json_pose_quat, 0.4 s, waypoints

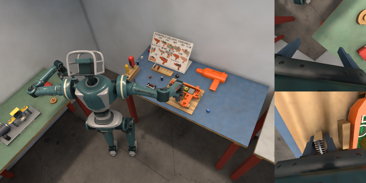R 147 -635 26, -1 -1 -100, 87 -50 0, 30. L 299 386 154, 1 0 -100, 1 100 0, 110. Base. Camera -830 -514 1471, 59 14 -80, 7 -99 -12
{"right": {"position": [0.147, -0.635, 0.026], "rotation": [0.004, 0.865, 0.501, -0.005], "gripper": 0.030}, "left": {"position": [0.299, 0.386, 0.154], "rotation": [0.005, 0.004, 1.000, -0.001], "gripper": 0.110}, "base": [0.000, 0.000, 0.000]}

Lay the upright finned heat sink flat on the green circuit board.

{"right": {"position": [0.147, -0.636, 0.035]}}
